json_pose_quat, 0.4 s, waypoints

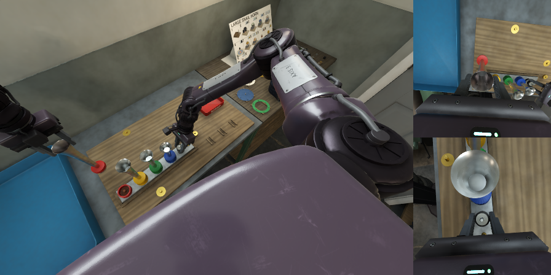R 461 -112 77, -5 37 -93, 99 14 0, 32. L 544 222 314, 0 0 -100, 15 -99 0, 49. Camera 113 -36 752, 41 -28 -87, -55 -83 0
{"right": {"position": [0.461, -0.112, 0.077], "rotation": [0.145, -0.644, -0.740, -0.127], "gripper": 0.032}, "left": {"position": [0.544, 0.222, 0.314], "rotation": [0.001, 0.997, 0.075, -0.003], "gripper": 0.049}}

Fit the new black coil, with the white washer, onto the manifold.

{"right": {"position": [0.461, -0.112, 0.076], "rotation": [0.143, -0.644, -0.741, -0.127], "gripper": 0.046}, "left": {"position": [0.544, 0.222, 0.315], "gripper": 0.039}}
